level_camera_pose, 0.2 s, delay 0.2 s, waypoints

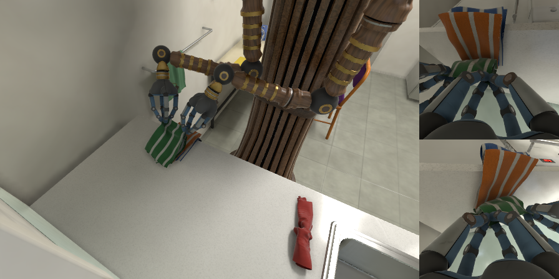R -207 675 729, 1 79 -61, 35 -57 -74, 5, tips 0 -8 179, 11 0 178, 0 17 179, -10 1 179. L -92 675 661, -53 79 -30, 82 57 8, 4, tips 0 8 178, 12 1 179, 1 -15 179, -11 0 179. Camera 1701, 0 75 67, 100 0 0
R448669432501579439535443426005t500500500i500500500m500500500r500500500 L477669415447579470582557508004t500500500i500500500m500500500r500500500

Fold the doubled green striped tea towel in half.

R450673437502581441534444424000t500516490i478499486m500476485r523498485 L480674420448581472583556509000t500486491i478499486m499524485r523500484
